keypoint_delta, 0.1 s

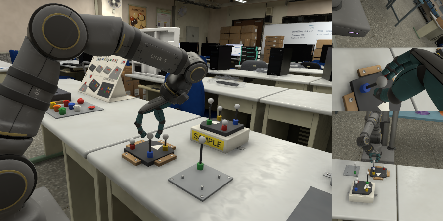R -39 239 593, 0 100 1, -98 0 22, 27, tips 12 20 104, 17 60 106, 4 60 105. Base. Camera 326, 1 28 96, 100 -2 0

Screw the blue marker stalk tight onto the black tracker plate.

R501499500495501501503501499t500500500i500498499 B500500500
